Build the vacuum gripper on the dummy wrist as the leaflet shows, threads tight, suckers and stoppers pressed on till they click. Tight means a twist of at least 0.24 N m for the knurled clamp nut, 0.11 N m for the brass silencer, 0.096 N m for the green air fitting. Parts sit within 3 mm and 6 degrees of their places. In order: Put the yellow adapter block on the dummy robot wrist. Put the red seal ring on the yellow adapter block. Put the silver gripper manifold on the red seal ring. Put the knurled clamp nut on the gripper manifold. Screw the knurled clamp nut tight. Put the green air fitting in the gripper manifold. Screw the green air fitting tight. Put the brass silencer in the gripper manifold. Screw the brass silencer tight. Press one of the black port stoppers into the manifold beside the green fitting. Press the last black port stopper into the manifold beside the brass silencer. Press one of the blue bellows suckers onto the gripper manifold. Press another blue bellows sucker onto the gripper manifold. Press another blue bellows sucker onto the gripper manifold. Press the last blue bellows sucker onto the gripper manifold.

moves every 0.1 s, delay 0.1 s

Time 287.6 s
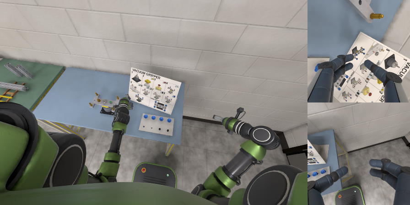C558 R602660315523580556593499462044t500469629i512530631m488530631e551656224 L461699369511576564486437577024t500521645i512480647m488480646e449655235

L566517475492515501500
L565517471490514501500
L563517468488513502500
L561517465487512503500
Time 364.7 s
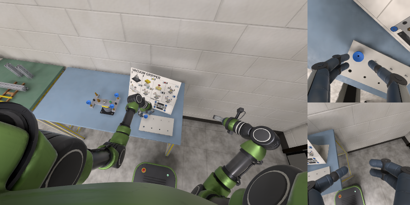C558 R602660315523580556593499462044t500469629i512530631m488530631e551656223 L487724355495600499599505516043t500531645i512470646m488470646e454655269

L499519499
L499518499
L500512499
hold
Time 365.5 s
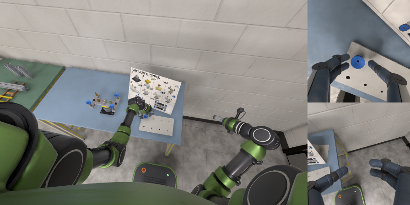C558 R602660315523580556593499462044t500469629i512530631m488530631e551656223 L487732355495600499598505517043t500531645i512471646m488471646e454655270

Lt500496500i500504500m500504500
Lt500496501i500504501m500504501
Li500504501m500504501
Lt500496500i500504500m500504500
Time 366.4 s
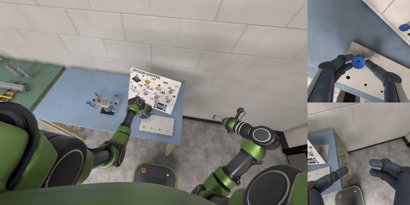C558 R602660315523580556593499462044t500469629i512530631m488530631e551656223 L487732355495600499598505517026t500523646i512480647m488479647e454655270

Lt500471485i500522490m500522491
Lt500473487i500523491
Lm500523491
Li500524490
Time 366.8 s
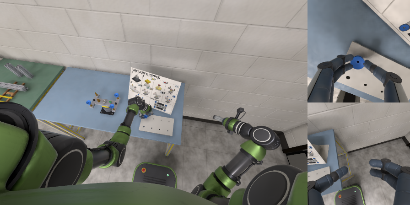C558 R602660315523580556593499462044t500469629i512530631m488530631e551656223 L487732355495600499598505517022t500519644i512480646m488480646e454655270

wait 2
L499487500
L497475500500499500500
L487464504500496500500
L474460508500492500500
L459459514500488500500
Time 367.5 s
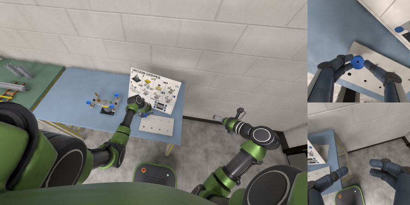C558 R602660315523580556593499462044t500469629i512530631m488530631e551656223 L486726355495600499598505518022t500519644i512480646m488480646e454655269

L448460518500486500500
L442461520500486500500
L439462521499486501500
L438463521499486501500
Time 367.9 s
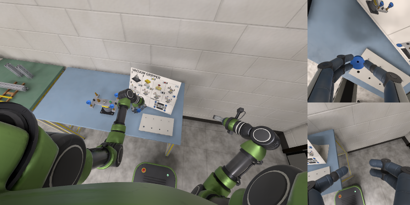C558 R602660315523580556593499462044t500469629i512530631m488530631e551656223 L472713360496600498595505531022t500519644i512480646m488480646e451655270

L437463521500486501500
L436464520500486501500
L436465520500486501500
L435467520500486501500
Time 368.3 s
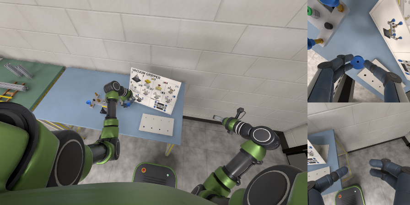C558 R602660315523580556593499462044t500469629i512530631m488530631e551656223 L452702367496600497589505545022t500519644i512480646m488480646e447653275

L434470521500486500500t500475489
L432476522500486500500
L431482524500485500500
L431488526500485501500
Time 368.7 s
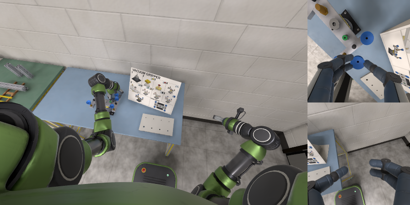C558 R602660315523580556593499462044t500469629i512530631m488530631e551656223 L431692374496600497581505558022t500519644i512480646m488480646e441650284

L431493528500485501500
L432496529500485501500
L432499530501484501500
L433500530501484501500
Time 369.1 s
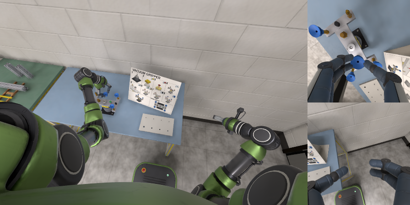C558 R602660315523580556593499462044t500469629i512530631m488530631e551656223 L412690382497600495572505569022t500519644i512480646m488480646e432644294

L435502528501484501500
L446504523501485501500
L460508517501488501500
L477512510501492501500
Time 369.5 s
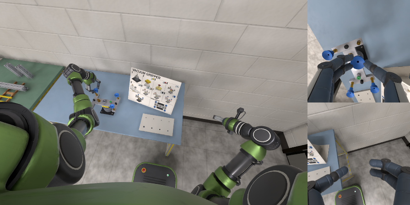C558 R602660315523580556593499462044t500469629i512530631m488530631e551656223 L389690393498600495557505582022t500519644i512480646m488480646e421634305

L489515505
L497512501
hold
hold
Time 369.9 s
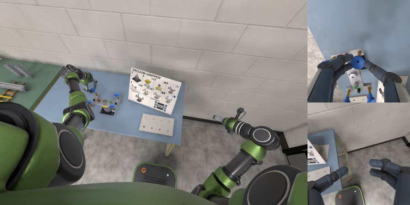C558 R602660315523580556593499462044t500469629i512530631m488530631e552656223 L383695396498600495551505586022t500519644i512480646m488480646e418629308

hold
hold
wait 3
L502498498
hold
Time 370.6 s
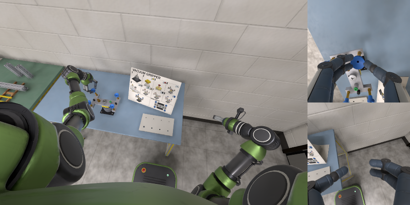C558 R602660315523580556593499462044t500469629i512530631m488530631e551656223 L383696396497600496551505586022t500519644i512480646m488480646e418629308

L502498498
L502498499
hold
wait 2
L501502499498500500500
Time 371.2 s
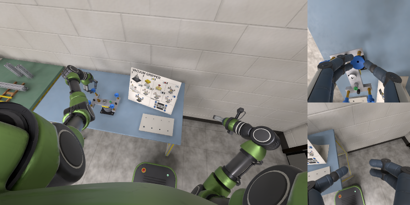C558 R602660315523580556593499462044t500469629i512530631m488530631e551656223 L383695396497600496551505586022t500519644i512480646m488480646e418630308

L501504499497500500500t500476490m500524490
L502506499497500500500
L501506499
L501507499
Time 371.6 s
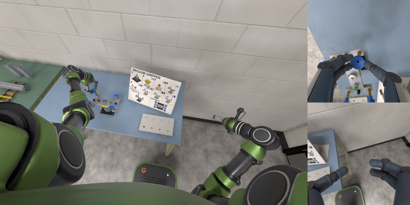C558 R602660315523580556593499462044t500469629i512530631m488530631e551656223 L383697396497600493551507586023t500520644i512480646m488480646e417628309

L501507499
hold
L501502498
hold
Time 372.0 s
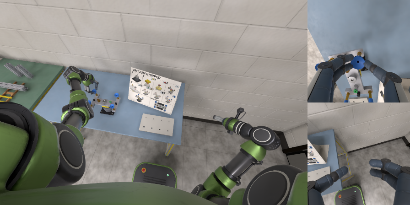C558 R602660315523580556593499462044t500469629i512530631m488530631e551656223 L383699396497600492551508586023t500520644i512480646m488480646e417627310

hold
hold
L501500499
L501502499
L501503499
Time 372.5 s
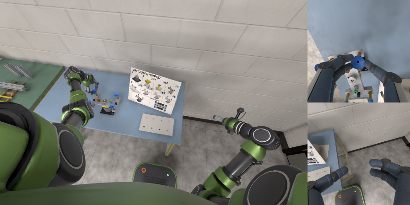C558 R602660315523580556593499462044t500469629i512530631m488530631e551656223 L383700396497600492551508586023t500520644i512480646m488480646e417627310

L501504499
L501506498
L501508498
hold
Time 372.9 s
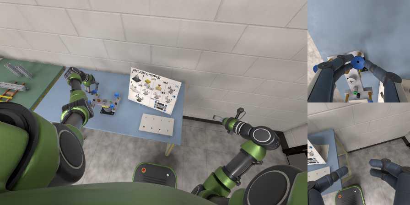C558 R602660315523580556593499462044t500469629i512530631m488530631e551656223 L383701396497600493551508586022t500520644i512480646m488480646e417627311

hold
hold
hold
L501501498
L501496498
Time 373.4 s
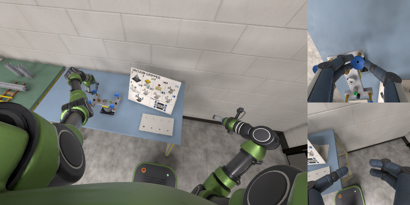C558 R602660315523580556593499462044t500469629i512530631m488530631e551656224 L383701397497600493551508586022t500520644i512480646m488480646e416626312

L501495498
hold
hold
hold
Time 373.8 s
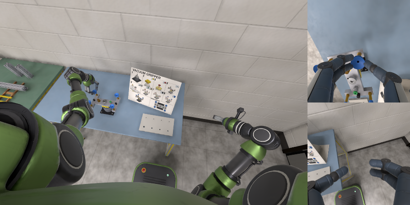C558 R602660315524580556593499462044t500469629i512530631m488530631e552656223 L384700395498600492551508586022t500520644i512480646m488480646e417627310

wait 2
Lt500487496i500513496m500512496
Lt500500499i500501500m500501500
Lt500501500i500499500m500499500
Lt500502500i500498500m500498500
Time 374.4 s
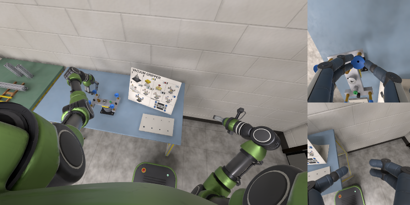C558 R602660314524580556593499462044t500469629i512530631m488530631e552656223 L384700396498600493551508586024t500521645i512480647m488480647e417627310

Lt500503500i500497499m500497499
Lt500506500i500493499m500493499
Lt500507500i500493499m500493499
Li500495500m500495500
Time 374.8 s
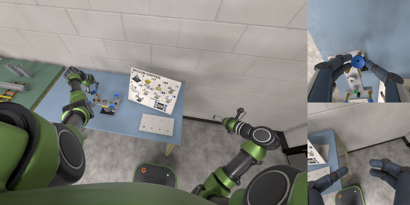C558 R602660315523580556593499462044t500469629i512530631m488530631e551656223 L383700396497600493551508586032t500525645i512476646m488476646e417627310

Lt500502501
hold
hold
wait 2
L501487498
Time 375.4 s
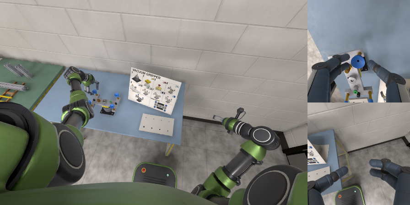C558 R602660315523580556593499462044t500469629i512530631m488530631e551656223 L383700396497600492551508586042t500530646i512471646m488471646e417627310

L502476498501501501500t500505500i500496501m500496501
L505471495506504503500t500513500i500488501m500487501
L510473491512508504500t500514499i500487500m500487500
L515478485517511506500t500510500
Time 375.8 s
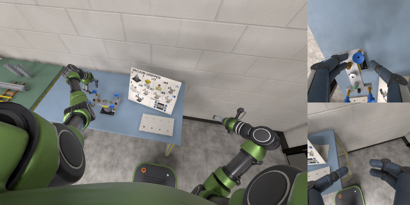C558 R602660315524580556593499462044t500469629i512530631m488530631e552656223 L384694395496600496553506585055t500537646i512465647m488464647e418629308

L519481481519513507500
L523482478520513508500m500498500
L526483476520514508500i500499500
L529482473519515508500
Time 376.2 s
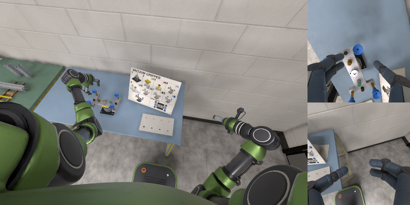C558 R602660315523580556593499462044t500469629i512530631m488530631e551656223 L389687391489598517564494577069t500544646i512458646m488458647e425642295

L531481471518516508500
L535480467517517509500
L538478464516518509500
L543477460514519509500
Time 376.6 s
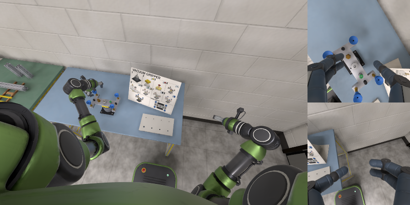C558 R602660315523580556593499462044t500469629i512530631m488530631e551656223 L397682384485592536575487565069t500544646i512457646m488457647e434651279

L546475457512520509500
L549474454509522508500
L549473453507522508500
L550473452504523508500
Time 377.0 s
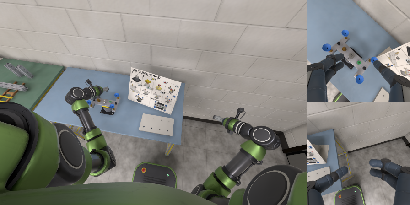C558 R602660315523580556593499462044t500469629i512530631m488530631e551656223 L413673370486584553590488542069t500544646i512457646m488457647e443656262

L550474452503522508500
L549474452502522508500
L547475454501522507500
L541478460501519506500
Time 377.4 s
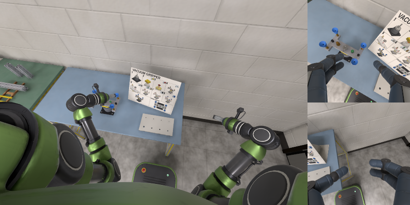C558 R602660315523580556593499462044t500469629i512530631m488530631e551656223 L429665355492580559598495519069t500544646i512457646m488457647e450657250

L533482467501516505500
L521489478
hold
hold
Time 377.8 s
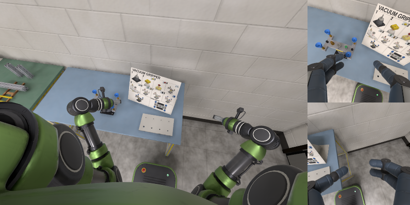C558 R602660315523580556593499462044t500469629i512530631m488530631e551656224 L439660345497579561600501503069t500544646i512457646m488457647e454656242

hold
hold
L500499499
hold
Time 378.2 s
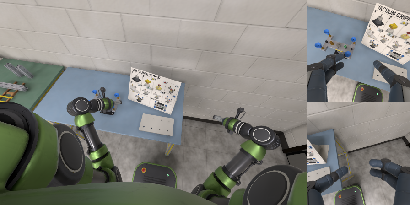C558 R602660315523580556593499462044t500469629i512530631m488530631e551656223 L439660345498579561600501503069t500544646i512457646m488457647e454656241

hold
L499500499
L499500499
hold
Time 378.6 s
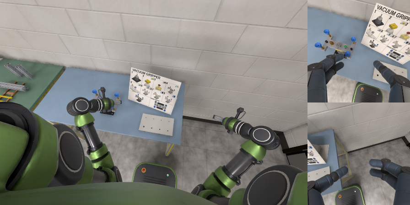C558 R602660315523580556593499462044t500469629i512530631m488530631e551656224 L439659345498579561600501503069t500544646i512457646m488457647e454656242

hold
hold
hold
hold
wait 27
done
